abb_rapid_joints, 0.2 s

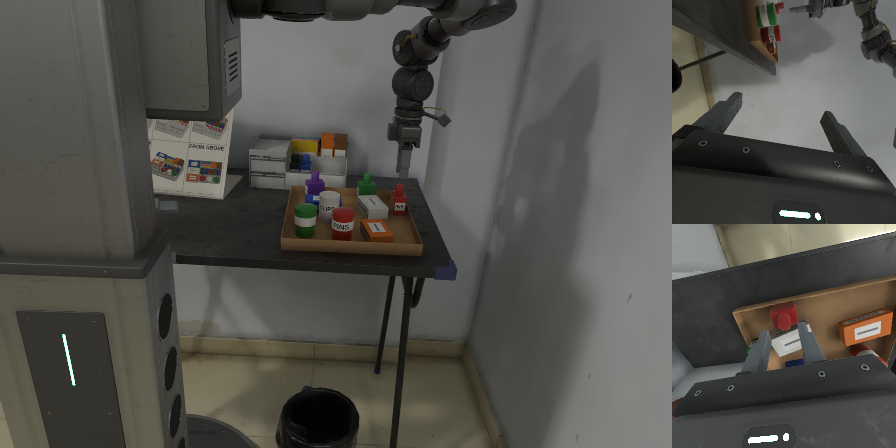R joints 95 63 -123 93 -62 1 29, 463 -514 838, 0 0 -100, -100 -2 0, 38. L joints 9 28 -122 118 46 0 -114, 81 -57 826, 30 -95 -9, -30 -18 94, 110. Torso joints 745. Base. Camera -674 -302 1193, 91 -5 -41, -2 -100 6
T_ROB_R: MoveAbsJ [95.4,62.7,-122.8,92.6,-62.0,1.3,28.6], vmax, fine, tool0;
T_ROB_R: g_MoveTo 38.3;
T_ROB_L: MoveAbsJ [8.7,28.4,-121.8,118.0,45.8,0.4,-114.0], vmax, fine, tool0;
T_ROB_L: g_MoveTo 110.0;
Set_torso [745.1];
Set_base [0.0,0.0,0.0];

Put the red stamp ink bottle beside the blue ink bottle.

T_ROB_R: MoveAbsJ [91.7,61.6,-122.9,90.3,-58.7,0.7,26.7], vmax, fine, tool0;
T_ROB_L: MoveAbsJ [8.7,28.4,-121.8,118.0,45.8,0.3,-114.0], vmax, fine, tool0;
Set_base [-0.1,0.0,0.0];
